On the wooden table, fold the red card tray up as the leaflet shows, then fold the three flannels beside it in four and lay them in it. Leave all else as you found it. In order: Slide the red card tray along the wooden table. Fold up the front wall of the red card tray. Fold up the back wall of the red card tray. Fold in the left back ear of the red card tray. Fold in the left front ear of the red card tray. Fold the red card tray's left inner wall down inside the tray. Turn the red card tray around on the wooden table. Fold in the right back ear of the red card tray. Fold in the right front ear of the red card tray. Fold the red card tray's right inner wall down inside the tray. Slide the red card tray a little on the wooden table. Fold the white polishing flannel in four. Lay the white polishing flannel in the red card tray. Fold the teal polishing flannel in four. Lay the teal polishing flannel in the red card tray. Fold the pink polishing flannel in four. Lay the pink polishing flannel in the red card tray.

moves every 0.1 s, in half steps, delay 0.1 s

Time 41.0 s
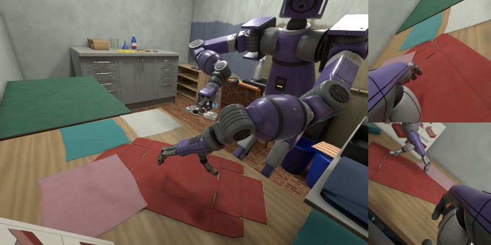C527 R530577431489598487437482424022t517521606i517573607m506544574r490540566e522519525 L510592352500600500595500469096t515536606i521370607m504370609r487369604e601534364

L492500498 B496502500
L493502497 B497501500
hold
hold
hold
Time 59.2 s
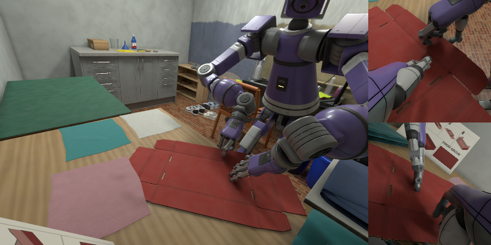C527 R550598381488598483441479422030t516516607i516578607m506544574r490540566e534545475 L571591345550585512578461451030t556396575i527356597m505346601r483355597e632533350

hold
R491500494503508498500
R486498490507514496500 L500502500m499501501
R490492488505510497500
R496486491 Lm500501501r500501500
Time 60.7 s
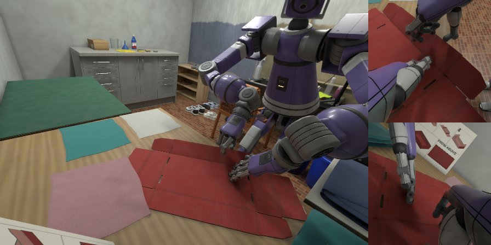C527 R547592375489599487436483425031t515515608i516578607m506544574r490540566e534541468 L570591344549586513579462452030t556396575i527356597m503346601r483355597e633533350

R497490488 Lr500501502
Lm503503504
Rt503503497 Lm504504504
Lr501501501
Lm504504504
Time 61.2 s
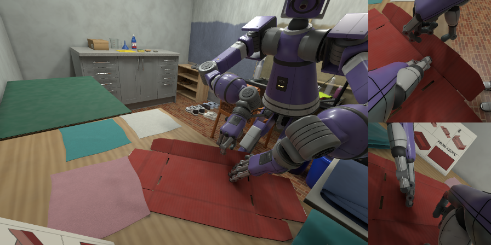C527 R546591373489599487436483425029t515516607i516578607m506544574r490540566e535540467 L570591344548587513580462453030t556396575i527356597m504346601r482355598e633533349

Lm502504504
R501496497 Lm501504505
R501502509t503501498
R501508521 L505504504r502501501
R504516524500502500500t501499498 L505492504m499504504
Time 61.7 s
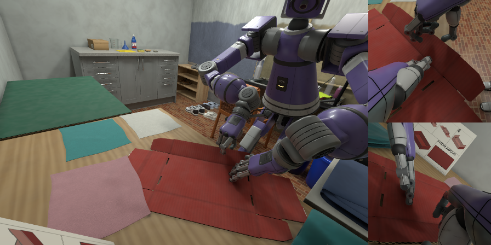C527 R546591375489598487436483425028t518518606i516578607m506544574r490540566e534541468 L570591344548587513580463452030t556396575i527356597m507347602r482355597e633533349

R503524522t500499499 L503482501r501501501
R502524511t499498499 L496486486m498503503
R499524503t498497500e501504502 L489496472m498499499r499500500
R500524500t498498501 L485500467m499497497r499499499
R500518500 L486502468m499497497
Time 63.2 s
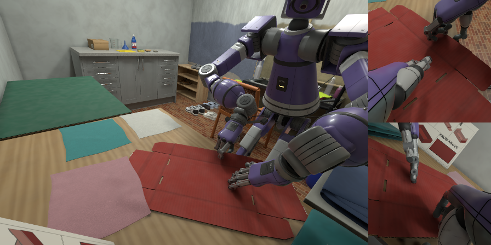C527 R547599378489598487435483426029t516517607i516578607m506544574r490540566e535544471 L568592337548587513579464451030t556396575i527356597m507346601r485354597e626532351

Lm495500501r495502502
hold
Lm494501501r494502502
R496500498 Lm494502502r494502501
Lm494502502
Lm494500499r494502501
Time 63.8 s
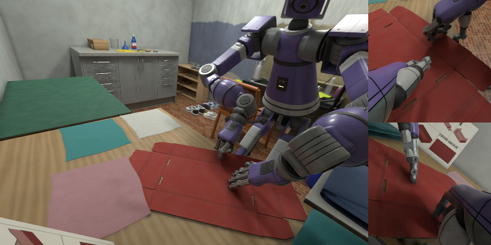C527 R547599378488598487435483426029t516517607i516578607m506544574r490540566e535544471 L568592337547587513579464451030t556396575i527356597m505347602r484355597e626532351

Lr494502502
Lr494501501
R502500503 L503510501
R505500511 L501506502m495501501r495503503
R507500514 L503504505r495503503
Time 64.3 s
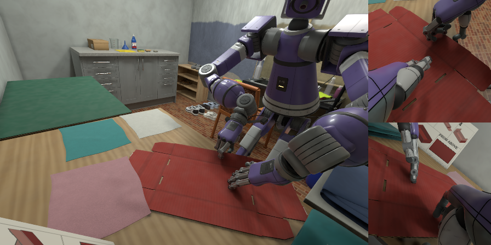C527 R547599379488598487435483426029t516517607i516578607m506544574r490540566e535544471 L568592337548587513579464450030t556396575i527356597m504346601r482355596e626532351

R508500516 L508506512
R509500518 L514508517r497503503
R511502517 L516508521m499501501r499503504
R511502517 L517508522m500501502r500503504
R509500518 L517508522
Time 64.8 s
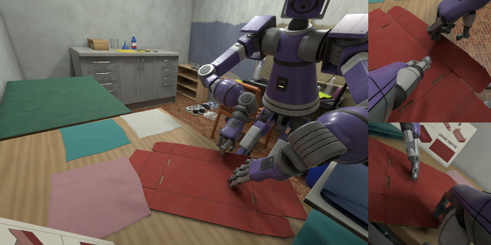C527 R550599384489598487435483426029t516517607i516578607m506544574r490540566e535545474 L570591340548587512579463452030t556396575i527356597m499346600r477354596e630533350

R509500518e497498509 L517508522m501502503r501504505
R511500517e495498508 L518508524m502502503
R510500515 L517508522m503503504r502504505
R508502516 L517508522m503503504r503503504
R510502512495500503500 L514510517m504504504r503504505
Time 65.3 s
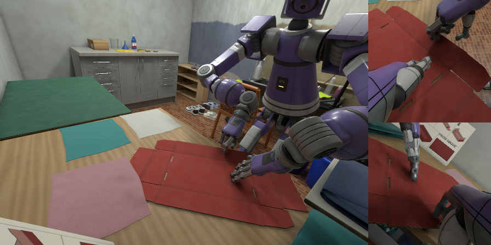C527 R553599388489598487435483426029t516517607i516578607m506544574r490540566e534546477 L573591346548587512579463452030t556396575i527356597m500345600r478355597e636534349

R514506507489500509500 L509514511m504504504r504504505
R515510505485500514500 L506516506m504503503r504504504
R516512502484500515500 Lm504503503r504504504
R513510501486500512500
hold
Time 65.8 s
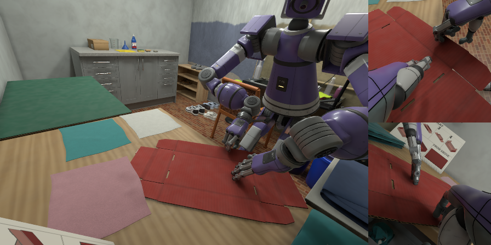C527 R556601390479595476438468429029t516517607i516578607m506544574r490540566e537550480 L574592347547587513580464453030t556396575i527356597m505346601r482355597e638535349

Lm501503504
hold
hold
R498502489 Lm500503503
R496502479
R494502473e503494479 Lm499503503
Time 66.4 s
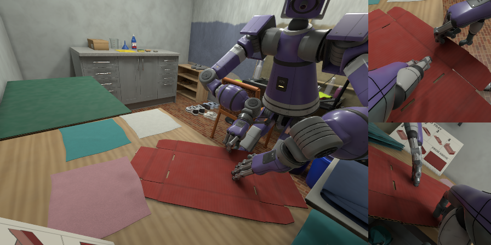C527 R556601388478594474438466429029t516517607i516578607m506544574r490540566e538552480 L574592347547587513580464453030t556396575i527356597m506346602r483355597e638535349

R494502473e502492477
R495502470
R495500470 Lr501505505
R494494480502498499500
R493488493505498497500 Lm499503504
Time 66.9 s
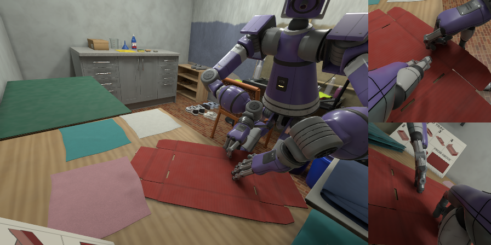C527 R554601380478594475439467428029t516517607i516578607m506544574r490540566e540550473 L574592347547587513580464453030t556396575i527356597m505346602r483355597e638535349

R494484499504500495500 Lr501505506
R494482499504500495500 L508512505m498504504
R494482494504498495500t499500500 Lm498503503
R493482493505498497500
R490482492507498496500
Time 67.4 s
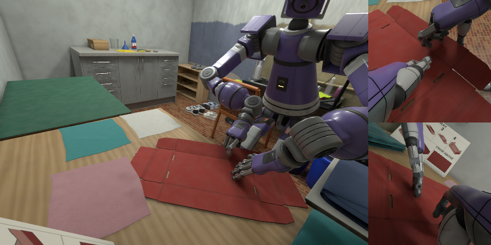C527 R554598380482596478438472427031t517515608i516578607m506544574r490540566e538548473 L574592347547587513580464452030t556396575i527356597m505346602r482355597e638535349

R492482491506500494500t499501498 Lm498504504
R491484489504500495500t499502498
R490484488504498495500
R490484485507498496500 Lr502506506
R490486485507500496500t499503498e492480484 Lm499505506
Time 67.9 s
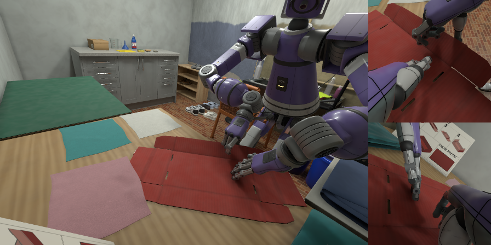C527 R552594378486598483438478425031t516515608i516578607m506544574r490540566e536545471 L573592347546588513581465453030t556396575i527356597m504345600r481355597e638535349

R489486483504500495500
R491486482504500495500
R490486480506500494500 Lm501507508r503506507
R488488482507500496500t501503497
Lm502508509r504507507
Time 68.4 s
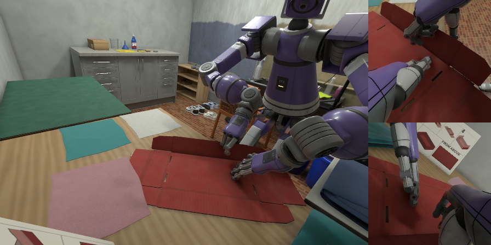C527 R550592375490599488438485423031t515515607i516578607m506544574r490540566e535541468 L573592347546588513581465453031t556396575i527356597m502345599r481354597e638535349

Rt501503497 Lm503508509
R496496493 Lm503509509r504507507
Rt500502498 Lm503509510r503507507
Lm503509510r502507508
Lm503509510
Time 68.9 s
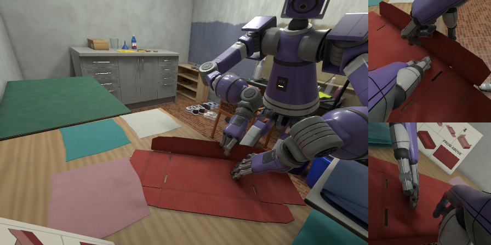C527 R550592375491599489438486423029t516517606i516578607m506544574r490540566e535541467 L573592347546588513581465453030t556396575i527356597m503346600r484356598e638535349

hold
Rt500501498 Lm504509509r501506506
R495492489t499500499
R495488482 Lm503509509
R496488479 Lr500505505
R496488479 Lm502508508
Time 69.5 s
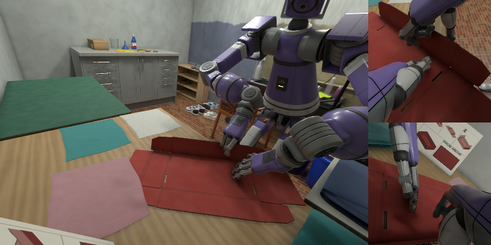C527 R550591373491599489438486423030t516516607i516578607m506544574r490540566e535540465 L573592347546588513581465453029t556396575i527356597m505347602r484356599e638535349

R496490479
R496492479
R496492479 Lr500504505
R496494479t501502498 Lm501506506r500503504
R496496479 Lm501505506
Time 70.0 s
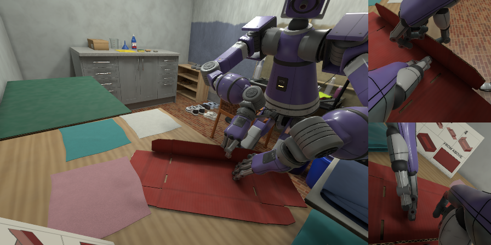C527 R549590369491599489438486423030t515516607i516578607m506544574r490540566e537539462 L573592347546588513581464453029t556396575i527356597m506348604r483356599e638535349

R496498479 Lm500505505r500505505
R497500478499500498500t502502498 Lm500505505r500506506
R499502479t502502498 Lr500506505
R497504481 Lm500504504r500504504
R498504482 Lr500503502
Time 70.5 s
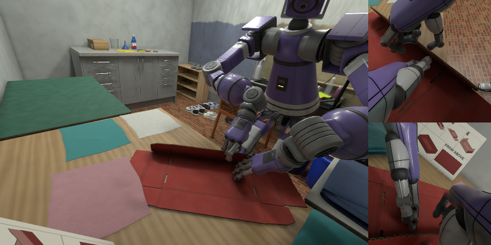C527 R549590365491599489438486423029t515517607i516578607m506544574r490540566e538539459 L573592347546588513581464453029t556396575i527356597m505349604r483357600e638535349

R498502487t502501498 Lm500503503r500502501
hold
Rt502499499 Lm500503503r500503503
Rt502499499
R499502498t502498499e498494497 Lm499503503
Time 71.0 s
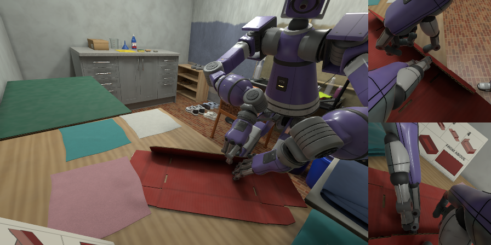C527 R549590362491599489438486423028t516518606i516578607m506544574r490540566e539539457 L574592347547587513580464452029t556396575i527356597m505348603r482356597e638535349

R501498509 Lr500504504
R503494522
R504496528t502498499 Lr500504505
R504502531t502497499
R502508529t501497500
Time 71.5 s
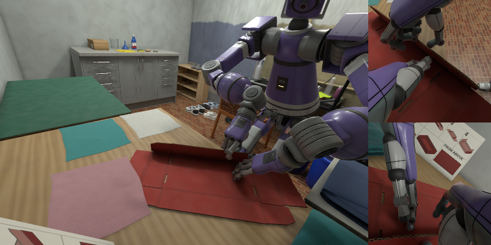C527 R549588367491599489438486423028t517518606i516578607m506544574r490540566e537538460 L574592347547587513580464452029t556396575i527356597m505348603r482356597e638535349

R501510528 Lm499502503r501502503
R502508518
hold
Rt499499499 Lm499502502r500502502
Lr500501502
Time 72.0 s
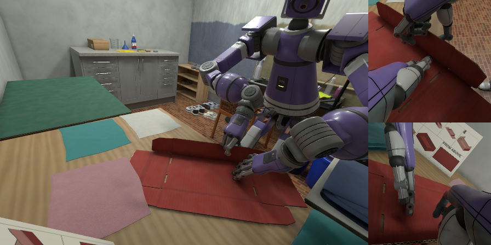C527 R550590372491599489438486423030t517516607i516578607m506544574r490540566e535540465 L574592347547587513580464452030t556396575i527356597m505347602r483355598e638535349

hold
L505504504r500502502
L503494505m498503503r500503503
L503486505
Rt499499499 L503482501
L501488487m501499499r500499499
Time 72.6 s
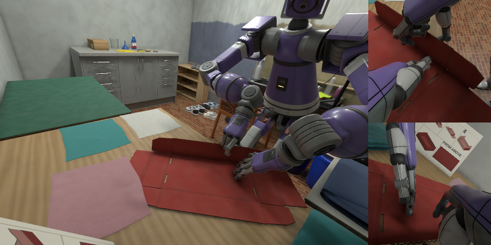C527 R549590372491599489438486423030t516516607i516578607m506544574r490540566e535540465 L574590348550586512579462452029t556396575i527356597m503349604r482357599e638534349

Rt499500500 L498496475m501498498r500498498
L496500472
L496502472
L498510482
L501518494
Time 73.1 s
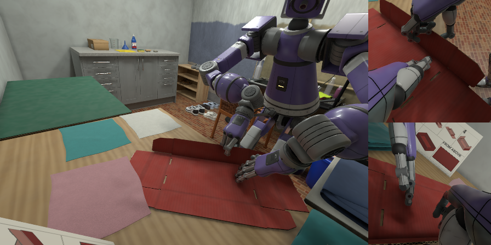C527 R549590372491599489438486423030t515516607i516578607m506544574r490540566e535540465 L574589342551585512578460451029t556396575i527356597m504347603r482355598e634533349

L501522502
R499500498 L500520500r500499499
R491500489 L501520502m499500500
R483498478t501501500 L501516502m498500500r498499499
R486496471 Lr497499498
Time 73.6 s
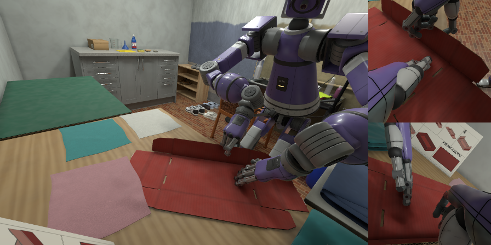C527 R548590371491599489438486423031t515515607i516578607m506544574r490540566e536539464 L574592341548587513579463451030t556396575i527356597m506346601r485354596e634534349

R493498471 Lm497501502r496500499
R497500473 Lm497502502r496502501
R497502473e507492478 Lm496502502r496502502
R497506473e509492477 Lr496501500
R497510473 Lm497502502r496501501
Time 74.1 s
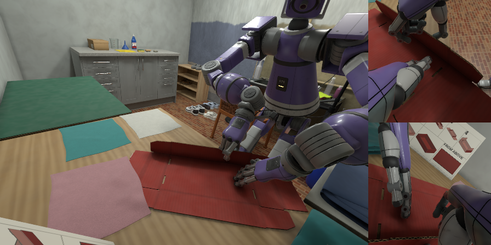C527 R547589365492599489438486423030t515516607i516578607m506544574r490540566e538538459 L573592341548587513579464451030t556396575i527356597m505346601r484355597e634534349

R496512476t502501499 Lm497502502r496501500
R499514479 Lm497502502r496501500
R498516482 Lr496500498
R498516482 Lr495500497
Lm497502503r495499496
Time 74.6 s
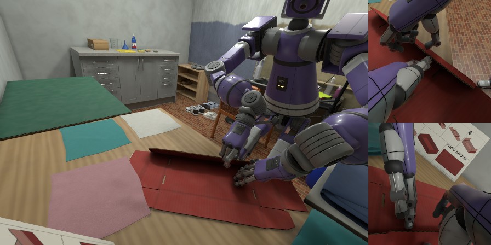C527 R546592359492599489438486423029t515517607i516578607m506544574r490540566e541538455 L573592341547587513579464451030t556396575i527356597m505346601r483355598e634534349

Rt502500500 Lr495499495
Lr496500497
Rt503500500
R501504497 Lm496503503r499500500
R501494509 Lm496504504r500500501
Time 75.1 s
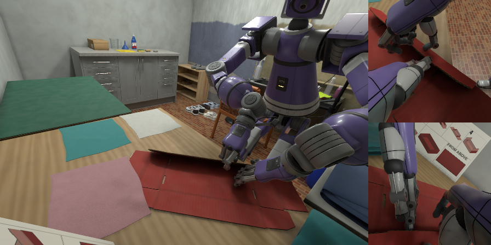C527 R546592358492599489438486423030t515516607i516578607m506544574r490540566e541538454 L574592341548587513579464451030t556396575i527356597m505345600r479354592e634534349

R503486519 Lm496503504r501501502
R503486527 Lm496504505r502501502
R502488532 Lm495505505r502501503
R501494535t502500500 Lm495505505r502501503
R503500534 Lr502502503
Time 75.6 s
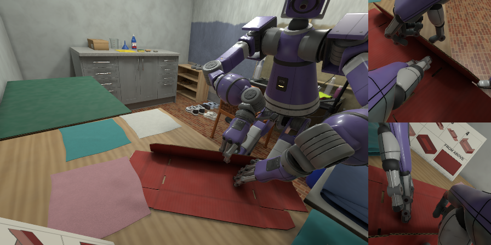C527 R547589364491599489438486423030t517516607i516578607m506544574r490540566e538538459 L574592341548587513579464451030t556396575i527356597m505345601r480354593e634534349

R502506537e484502527 Lr502502503
R502510537t500500499 Lr503502503e492496498
R500508522t498500500
Lm494505505r503502503
Lr502503504
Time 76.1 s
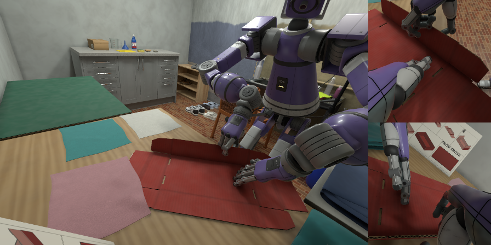C527 R548590373491599489438486423029t518517607i516578607m506544574r490540566e534539466 L573592341547587513580464451030t556396575i527356597m505346601r482354595e635533349

Lr502503504
R500500500 L504510502r502503504
L506502501m494505505r502503505
L506494501r502504505
L504486499m495505505
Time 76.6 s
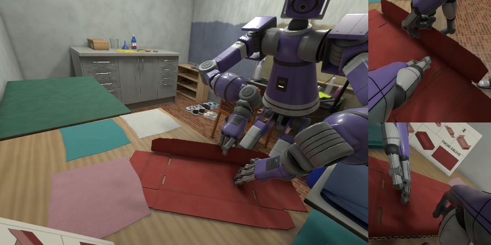C527 R548590373491599489438486423030t516516607i516578607m506544574r490540566e534539466 L573592341548587513579463451029t556396575i527356597m503347602r483355598e635533349

L503482498r500502502
L500488488m500500501r499498498
L497496478m504496497r498497497
L495500474m505496496
L496502476r499499498
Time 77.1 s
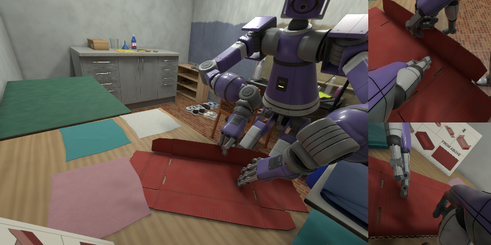C527 R547590373491599489438486423030t516516607i516578607m506544574r490540566e534539466 L574589338551585512578460451029t556396575i527356597m501348604r483355598e633531348

L497508485m502498498
L499514496m501499499r500500499
L500518500r500501500
R499502498 L500518500m500500499r500498497
R496506493 L501522502m500499498r499498496
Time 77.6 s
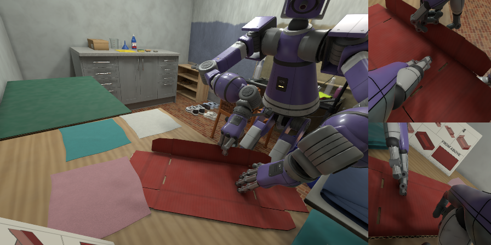C527 R548590373491599489438486423030t516516607i516578607m506544574r490540566e534539466 L573591335550586512578461451030t556396575i527356597m505346602r484357601e629531349

R492508484 L503526501m499500499r497497495
R492502477 Lm498500500
R493494471 L501520504m497501501r495498496
R494492466 Lm496501502r494498496
R494494466 Lr494498495
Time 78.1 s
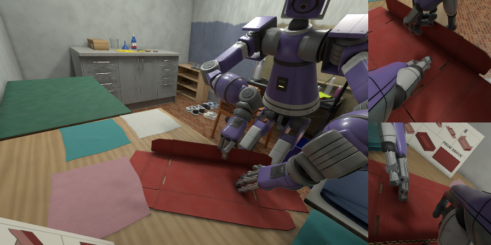C527 R546590367491599489438486423030t516516607i516578607m506544574r490540566e536539462 L573592334547588513580464452030t556396575i527356597m507346601r487356599e631532349

R494498466 Lm495501502r493498494
R494500466 Lm495502503r493502500
R495502470 Lm495502503r492499496
R496506472 L502514503m495502502r492500500
R495510474t502502499 Lm496503503
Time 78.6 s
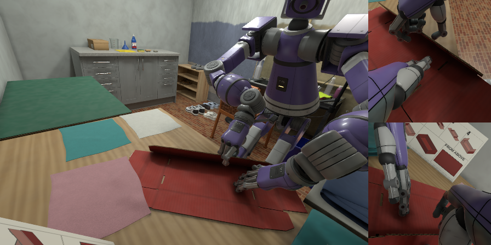C527 R545590359491599489438486423031t515515607i516578607m506544574r490540566e539538456 L573593335546588513580465451031t556396575i527356597m505344600r483354594e631532349

R496512476 Lm496504504r495502502
R496514479 Lm496503503r496502502
R498514482 Lm496504504r496502502
R497514488t503502499 Lm498502502r498501503
Rt504502499e504496495 Lm499504503
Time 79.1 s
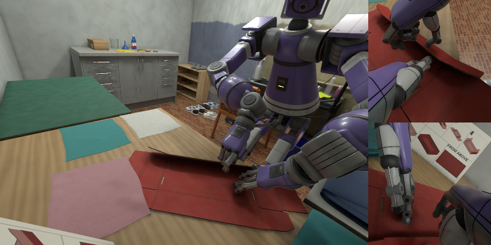C527 R545592355492599489438486423030t513516607i516578607m506544574r490540566e543538452 L572592335546588513580465451030t556396575i527356597m502346602r479354594e630532349

Rt505502499 Lm499502501r500502503
R497510492 Lm499504503r500502502
Rt505502499 Lm500502500r501502502
R498508494t506502499 Lr501501501
R499500503 Lm500500498r502500501
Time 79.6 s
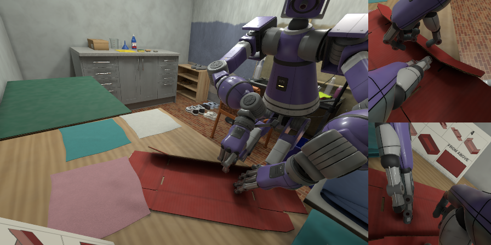C527 R544592355492599489438487423029t514516607i516578607m506544574r490540566e543537451 L572592335546588513580465452030t556396575i527356597m503345601r479354595e630532350

R503490515t506501499 Lm500502499
R504488524 Lm500500498r501502503
R502490532t502499500 Lm499501500r501504505
R503496538t500499500 Lm499503503r500505506
R506500542t499498500 Lm499503504
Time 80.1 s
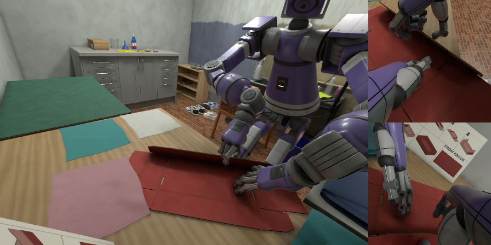C527 R545589361491599489438486423028t520518606i516578607m506544574r490540566e539537456 L573593334546588513580464452031t556396575i527356597m505345596r482352593e631532349

R506508546t498498500 Lm499503505r500505507
R503514546 Lm498503505r500506507
R501512531t498499500 Lm498503505r500507509
Rt498500500e494498506 Lm498504505r500506507
Lm498504505r500507508
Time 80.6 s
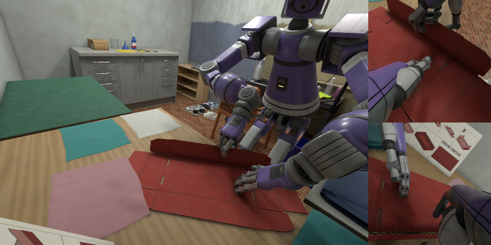C527 R547591371491599489438486423030t518516607i516578607m506544574r490540566e535540465 L572593334546588513581465452030t556396575i527356597m505346599r482353595e631532349

R500502500 L506516506m498504505
R500498500 L508514505m498504506
R498478504 L509496506m498505507
R497454509500498500500 L509474503498504487500m499504506
R492458513498490501500 L506466484494510494500m499501502r500503503
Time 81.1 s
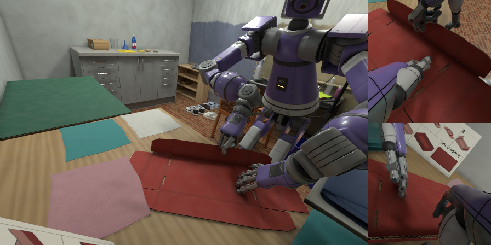C527 R546587372491599489438486423029t516516607i516578607m506544574r490540566e534539465 L573591335548587513580464452028t556396575i527356597m503350606r482360603e631532349

R488478510495478503500 L500470467489520505500m501497497r500498497
R488492510494472502500e474482536 L500476460488524510500r500495494
R485492510494472502500e475480538 L500478457489524512500m501496495r500494493
R485492510492472503500e477482539 L501478454487524513500
R488492510492472503500 L500480457487522513500r500495494
